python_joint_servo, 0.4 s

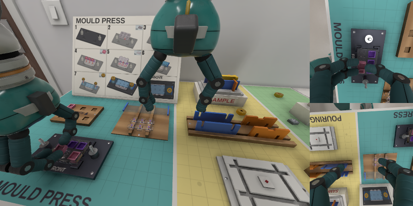R joints 84 50 -73 118 87 -87 15, 366 -92 118, 0 0 -100, 34 94 0, 79, tips 0 -49 145, 12 47 147, -12 47 147. L joints 62 50 -62 118 -109 93 56, 365 139 35, 1 1 -100, 94 -35 0, 11, tips 0 16 130, 12 -13 131, -12 -13 131. Torso joints 487. Base. Head -12 34. Camera 195 -18 242, 81 -17 -57, -20 -98 0
right.servo_j([1.473, 0.868, -1.267, 2.053, 1.522, -1.522, 0.262])
right.gripper.move(0.079)
right.move_thumb(0.000, -0.049, 0.145)
right.move_index(0.012, 0.047, 0.147)
right.move_middle(-0.012, 0.047, 0.147)
left.servo_j([1.081, 0.869, -1.084, 2.055, -1.911, 1.617, 0.983])
left.gripper.move(0.011)
left.move_thumb(0.000, 0.016, 0.130)
left.move_index(0.012, -0.013, 0.131)
left.move_middle(-0.012, -0.013, 0.131)
torso.move(0.487)
base.move(0.000, 0.000, 0.000)
head.move(-0.202, 0.601)

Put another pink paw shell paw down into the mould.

right.move_index(0.012, 0.048, 0.147)
right.move_middle(-0.012, 0.048, 0.147)
left.servo_j([1.076, 0.864, -1.088, 2.043, -1.913, 1.612, 0.975])
left.gripper.move(0.000)
left.move_thumb(0.000, 0.011, 0.127)
left.move_index(0.012, -0.009, 0.129)
left.move_middle(-0.012, -0.008, 0.128)
